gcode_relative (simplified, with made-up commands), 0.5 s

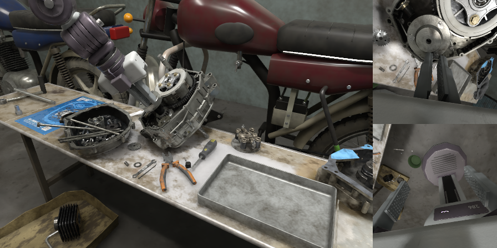R 306 43 493, 0 0 -100, 0 -100 0, 104. L 370 611 151, 59 10 -80, 77 -37 52, 11. Camera 288 14 406, 25 85 -47, 96 -29 0

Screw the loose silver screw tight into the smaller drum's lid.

T2 G91 G1 X5.3 Y-0.6 Z4.6 A-29.0 B6.0 C39.9 S13.2
